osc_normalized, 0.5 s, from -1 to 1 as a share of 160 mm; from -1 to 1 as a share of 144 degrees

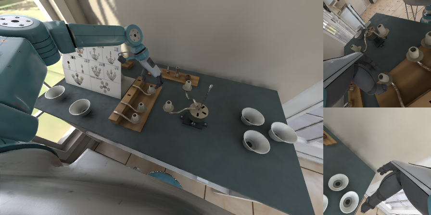R 539 -401 309, 0 0 -100, 100 0 0, 96, tips 15 -12 123, 21 106 124, 4 106 125. L 545 224 110, -1 18 -98, -2 98 18, 48, tips 15 -15 124, 22 -78 125, 4 -79 125. Base. Head 20 56. Camera 170 25 507, 53 20 -83, 35 -94 0

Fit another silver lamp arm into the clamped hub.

[0.000, 0.000, 0.000, 0.000, 0.000, 0.000, -1.00, 0.000, 0.000, 0.000, 0.000, 0.000, 0.000, 0.000, 0.000, 0.000, 0.001, -0.006, -0.164, 0.002, 0.001, 0.000, 0.31, 0.000, -0.028, 0.000, 0.000, 0.038, 0.000, 0.000, 0.041, 0.000, 0.000, 0.000, 0.000, 0.000, 0.000]
